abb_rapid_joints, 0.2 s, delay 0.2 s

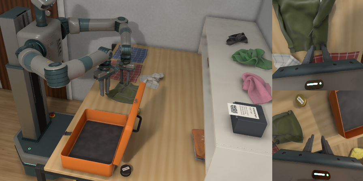R joints 109 45 -103 120 -78 84 -77, 516 -209 131, 0 1 -100, -51 -86 0, 32. L joints 91 28 -98 105 89 -83 -14, 575 98 17, 0 0 -100, -100 1 0, 32. Torso joints 586. Base. Camera 875 -1472 1068, -11 81 -57, 98 18 6
T_ROB_R: MoveAbsJ [108.9,45.0,-102.9,119.8,-78.2,83.8,-77.1], vmax, fine, tool0;
T_ROB_R: g_MoveTo 32.3;
T_ROB_L: MoveAbsJ [90.7,28.5,-97.7,105.1,88.5,-82.6,-13.8], vmax, fine, tool0;
T_ROB_L: g_MoveTo 31.8;
Set_torso [585.8];
Set_base [0.0,0.0,0.0];

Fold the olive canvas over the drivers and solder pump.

Set_base [-0.1,-0.2,0.0];
